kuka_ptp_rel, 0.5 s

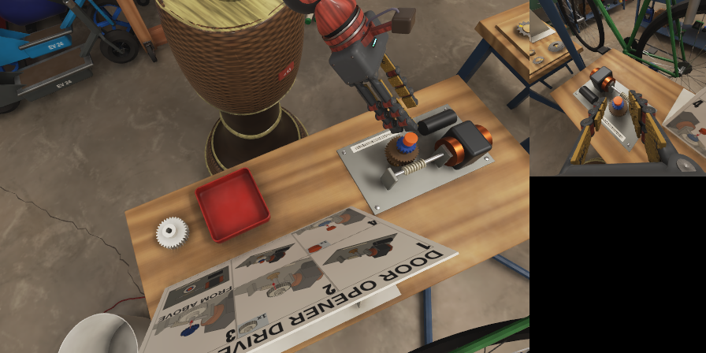R joints 22 -1 34 125 116 31 28, 540 -64 170, 67 23 -71, 33 -94 1, 45. Torso joints 265. Camera 601 -447 643, -31 24 -92, 73 68 -7

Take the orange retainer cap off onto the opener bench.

PTP_REL {A1 -1.38, A2 1.98, A3 3.37, A4 -3.38, A5 4.40, A6 0.42, A7 -3.66}
GRIP(36.1)
